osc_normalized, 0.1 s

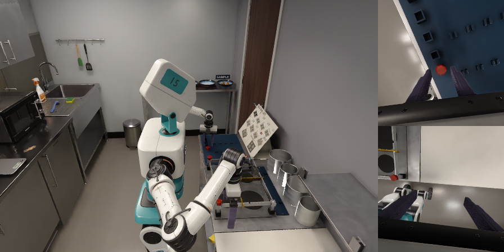R 329 -330 310, 0 0 -100, 0 -100 0, 128. L 304 561 48, 0 0 -100, 99 -14 0, 52. Base. Camera 188 -986 1046, -2 88 -47, 100 2 -1

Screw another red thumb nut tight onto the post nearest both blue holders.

[0.000, 0.000, 0.000, 0.000, 0.000, 0.000, -1.00, -0.003, 0.001, -0.044, 0.000, 0.000, 0.000, 0.19, 0.000, 0.000, 0.000]
